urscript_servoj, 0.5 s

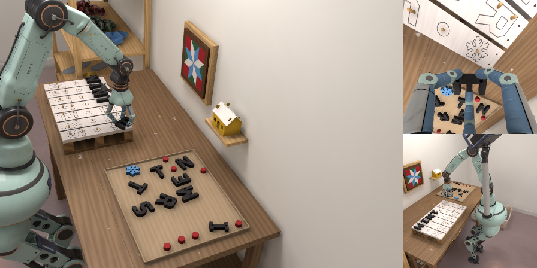R joints -11 11 120 -3 40 14, 374 75 136, 0 -1 -100, 100 -1 0, 39, tips 0 -25 145, 20 9 144, -31 17 147. Torso joints 246. Base. Camera -41 -1250 1077, 42 70 -58, 88 -46 9
servoj([-0.1967, 0.1901, 2.0979, -0.0561, 0.7017, 0.2502])
rq_move(185)
set_thumb([0.000, -0.025, 0.145])
set_index([0.020, 0.009, 0.144])
set_middle([-0.031, 0.017, 0.147])
set_torso([0.246])
set_base([0.000, 0.000, 0.0000])

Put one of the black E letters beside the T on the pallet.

servoj([-0.5208, 0.3025, 1.9422, -0.1128, 0.7646, 1.0093])
rq_move(212)
set_thumb([0.000, -0.021, 0.144])
set_index([0.013, 0.012, 0.142])
set_middle([-0.017, 0.008, 0.142])
